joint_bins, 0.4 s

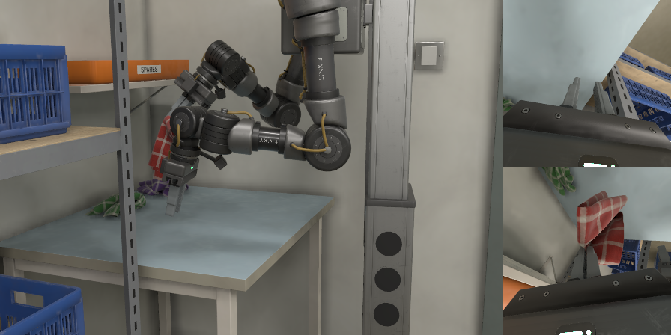R joints 18 5 -45 124 -26 -96 0, 456 1 1088, 63 23 -75, -77 35 -54, 2. L joints -12 -4 6 117 -24 -91 17, 375 243 899, 24 -1 -97, 0 100 0, 26. Torso joints 945. Base. Camera -79 1489 1236, 21 -96 -18, -98 -21 -1

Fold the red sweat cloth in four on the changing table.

120 114 156 143 134 133 39 7 128 128 128 128 128 128 128 60 128 128 128 128
